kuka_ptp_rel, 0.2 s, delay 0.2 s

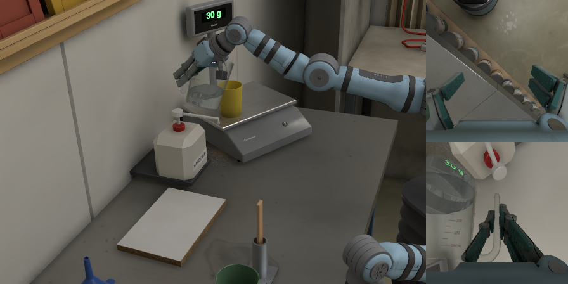R joints 96 38 27 -8 -73 35, 562 -652 303, 53 -53 -66, 85 38 38, 8. L joints 68 0 46 0 -114 0, 552 211 63, 0 0 -100, 0 100 0, 120. Torso joints 336. Camera 1041 809 918, -32 -82 -47, -92 38 -4

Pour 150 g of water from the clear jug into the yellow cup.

R: PTP_REL {A1 -4.79, A2 4.51, A3 6.55, A4 11.30, A5 -0.88, A6 0.64}
R: GRIP(0.0)
L: PTP_REL {A1 0.03, A2 -0.03, A3 -0.08, A4 -0.02, A5 0.04, A6 0.01}
